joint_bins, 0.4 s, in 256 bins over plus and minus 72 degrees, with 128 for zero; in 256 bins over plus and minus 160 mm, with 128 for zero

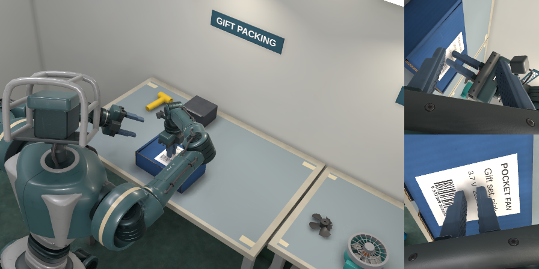R joints 102 4 -115 66 111 -73 -33, 531 0 87, 0 1 -100, 100 -1 0, 14. L joints 48 64 -56 129 45 -37 127, 487 138 167, 70 -57 -43, 38 -21 90, 63. Torso joints 344. Base. Camera -525 -781 1312, 65 40 -65, 59 -81 9

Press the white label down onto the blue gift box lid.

130 129 129 130 128 127 129 32 141 140 124 125 174 124 88 162 128 128 128 128
